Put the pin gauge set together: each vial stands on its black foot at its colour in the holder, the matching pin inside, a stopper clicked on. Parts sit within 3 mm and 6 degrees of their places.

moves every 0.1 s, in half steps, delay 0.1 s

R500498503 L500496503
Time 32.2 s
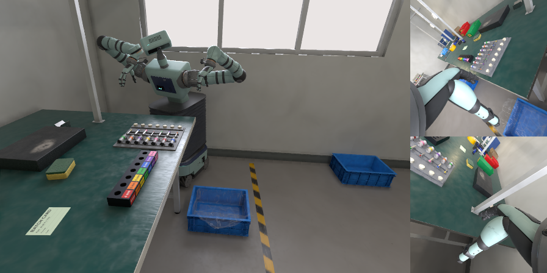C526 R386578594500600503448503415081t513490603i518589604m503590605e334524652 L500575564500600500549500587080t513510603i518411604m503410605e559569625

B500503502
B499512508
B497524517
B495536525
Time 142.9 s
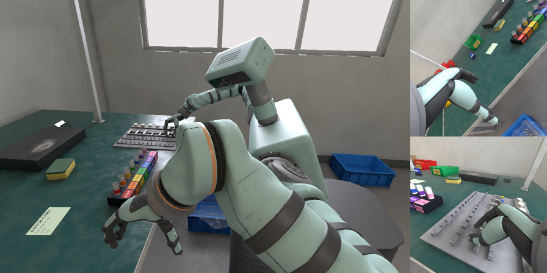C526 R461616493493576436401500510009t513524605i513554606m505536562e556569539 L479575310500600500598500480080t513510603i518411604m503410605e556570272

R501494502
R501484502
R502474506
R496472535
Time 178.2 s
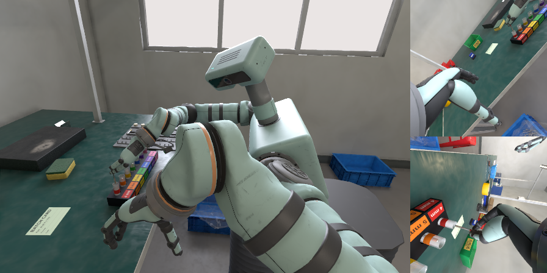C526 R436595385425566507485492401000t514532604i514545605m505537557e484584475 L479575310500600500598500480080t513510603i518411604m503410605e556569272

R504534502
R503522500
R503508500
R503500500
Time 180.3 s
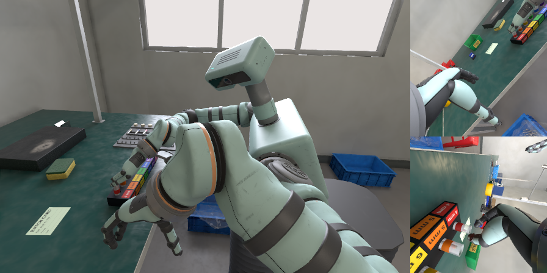C526 R436603385425566506485492401009t513524604i513555606m505536561e485589476 L479575310500600500598500480080t513510603i518411604m503410605e556569272

R501486504497500500500
R502468509496502498500
R501456532488510491500
R496452568476522478500
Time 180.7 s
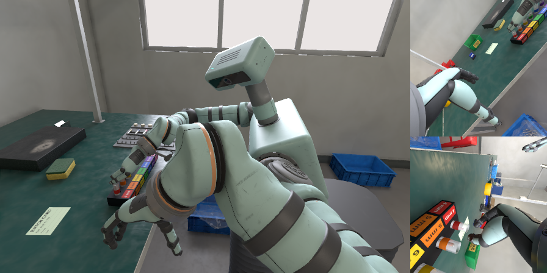C526 R436601386426567506484491402009t513524604i513555606m505536562e485588477 L479575310500600500598500480080t513510603i518411604m503410605e556569272

R492462596466530471500
R490476607462534469500
R490490610462536466500
R490498610461536464500
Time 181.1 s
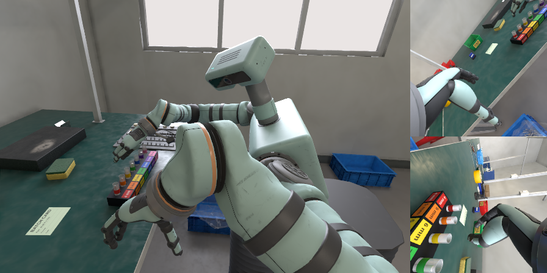C526 R435594404441581502461474412009t513524604i513555606m505536562e489587491 L479575310500600500598500480080t513510603i518411604m503410605e556569272

R489504613462536466500
R489506613462536466500
R491510612461536467500
R490514614461534467500
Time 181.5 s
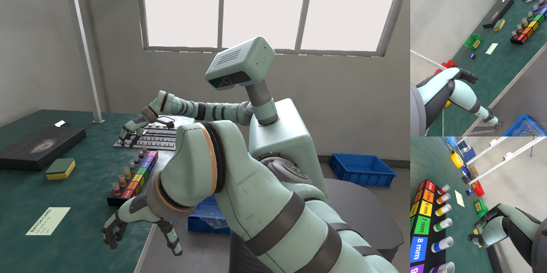C526 R433595428463592489432465436009t513524604i513555606m505536562e499591508 L479575310500600500598500480080t513510603i518411604m503410605e556569272

R492518616462534466500
R492520616462536466500
R491522619462536466500
R492526620463534467500
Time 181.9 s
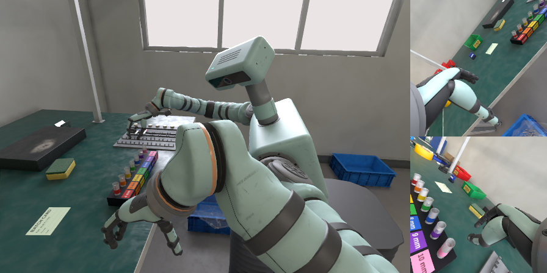C526 R432599453481593467410470468009t513524604i513555606m505536562e512593521 L479575310500600500598500480080t513510603i518411604m503410605e556569272

R495532624463534467500
R494540626463534467500
R496542615470530473500
R501540592478520481500
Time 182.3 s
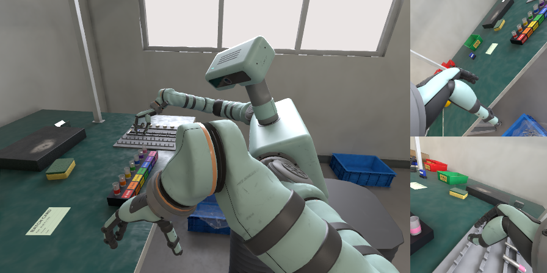C526 R430608483493581442400492502009t513524604i513555606m505536562e526594530 L479575310500600500598500480080t513510603i518411604m503410605e556569272

R503532560487512490500
R501522532
R502514513
R503508510
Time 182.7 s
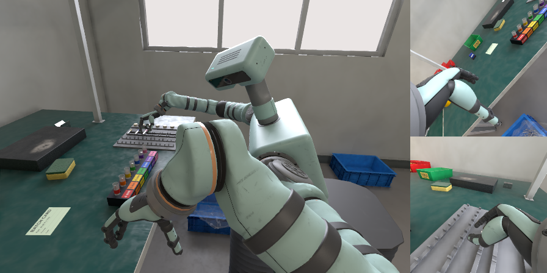C526 R430614494493576436401500510009t513524604i513555606m505536562e529596531 L479575310500600500598500480080t513510603i518411604m503410605e556569272

R503500510
R503498508
R502496506
R502496503
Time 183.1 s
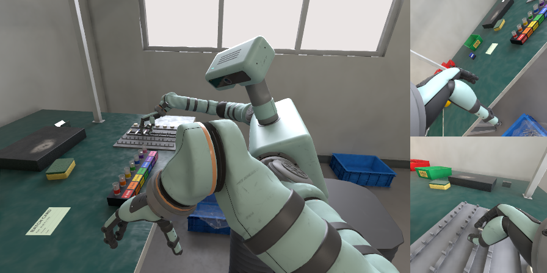C526 R431616496493577436401500510009t513524604i513555606m505536562e529597531 L479575310500600500598500480080t513510603i518411604m503410605e556569272

R503490500
R503480500
R497472520
R491472552
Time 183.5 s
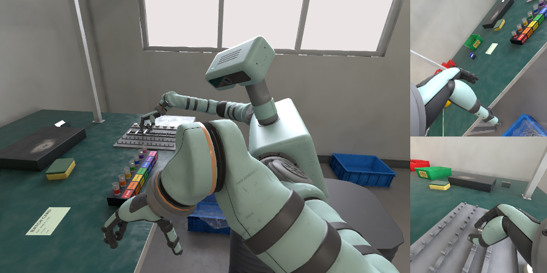C526 R431614497493577436401500510009t513524604i513555606m505536562e529596531 L479575310500600500598500480080t513510603i518411604m503410605e556569272

R489480568
R491488562
R498494544
R500496527
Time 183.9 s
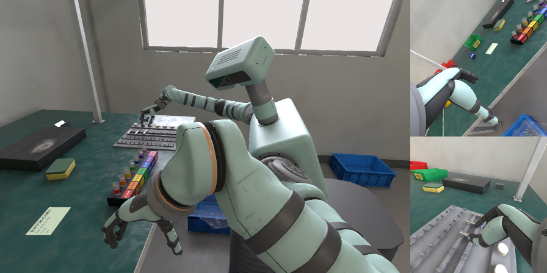C526 R429610509494577436400500510009t513524604i513555606m505536562e526594530 L479575310500600500598500480080t513510603i518411604m503410605e556569272

R501498514
hold
R503496500
hold
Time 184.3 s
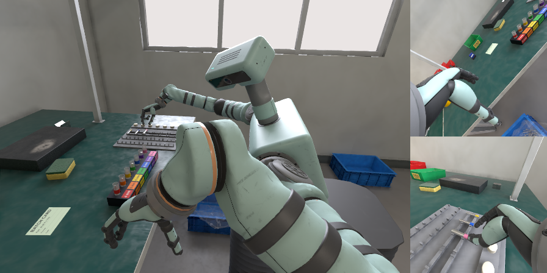C526 R428610513493577436401500510009t513524604i513555606m505536562e526593530 L479575310500600500598500480080t513510603i518411604m503410605e556569272

hold
R503498500
hold
R503498498
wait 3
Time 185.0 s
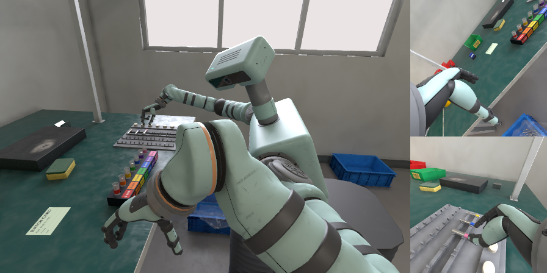C526 R429610513493577436401500510009t513524604i513555606m505536562e526593530 L479575310500600500598500480080t513510603i518411604m503410605e556569272

R501510492
R501522484
R502526486
R503524488499500498500
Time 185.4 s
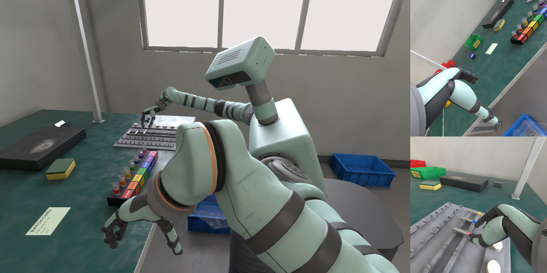C526 R428614511493577436401500510009t513524604i513555606m505536562e527596530 L479575310500600500598500480080t513510603i518411604m503410605e556569272

R502518493
R502508499
R502502499
hold
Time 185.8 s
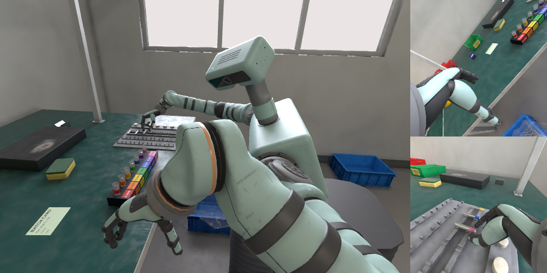C526 R428617510494577436401501510009t513524604i513555606m505536562e527597530 L479575310500600500598500480080t513510603i518411604m503410605e556569272

hold
R503496500
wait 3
R502494499
hold
hold
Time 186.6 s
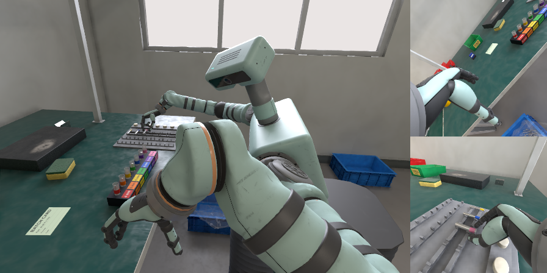C526 R428617510494577436401501510009t513524604i513555606m505536562e527597530 L479575310500600500598500480080t513510603i518411604m503410605e556569272

hold
R503498500t500504500i500494500
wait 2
Rt499500500i500497499
Rt500505499i501493498
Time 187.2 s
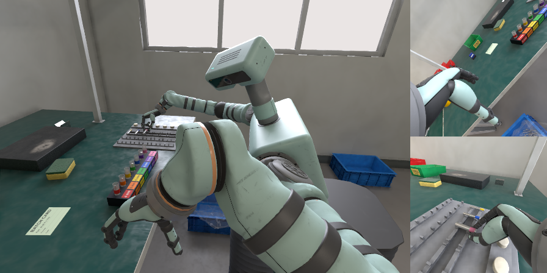C526 R428617510494577436401501510003t513527604i513550606m505536562e527597530 L479575310500600500598500480080t513510603i518411604m503410605e556569272

Rt500501500i500499500
Rt500502499i500497499
Rt501507498i502492497m500500498
Rt501513495i502486494m500500497
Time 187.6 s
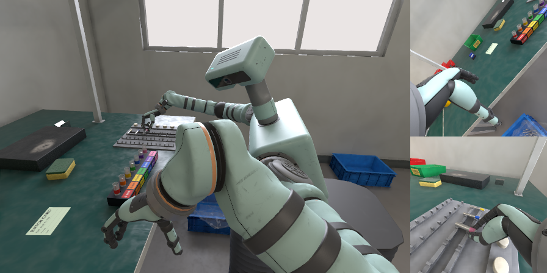C526 R428617510494577436401501510002t513528604i513549605m505536562e527597530 L479575310500600500598500480080t513510603i518411604m503410605e556569272

Rt501514495i502485494
R503488500m500500497
R503472500
R507450482511494504500i503486494m500500497
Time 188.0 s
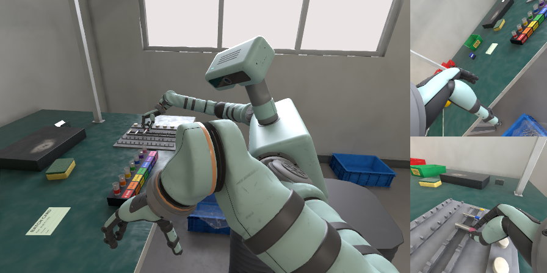C526 R428617510494577436401501510000t513530603i513547605m505536559e527597530 L479575310500600500598500480080t513510603i518411604m503410605e556569272

R511430454528486511500
R515428434540482517500
R518438424546478521500m500500498
R521450422548476521500
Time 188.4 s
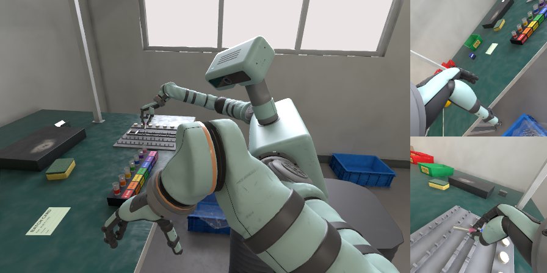C526 R430605502493587451400492501000t512530603i515547605m505536556e527590531 L479575310500600500598500480080t513510603i518411604m503410605e556569272

R520458420548476521500t504513496m500500498
R521464422548478521500
R521468422548478521500
R521470422548476521500t504513495m500501499
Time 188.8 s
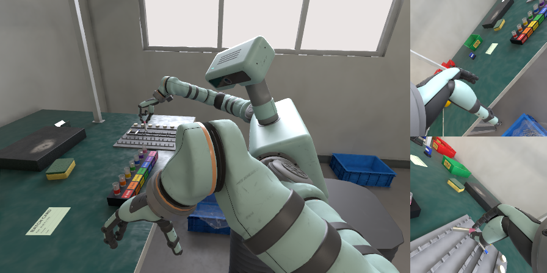C526 R434596485483597485404480478000t512530604i516547605m505536554e524584531 L479575310500600500598500480080t513510603i518411604m503410605e556569272

R520474420548476521500
R521478422547476520500
R521482422547476520500
R523486420548476521500
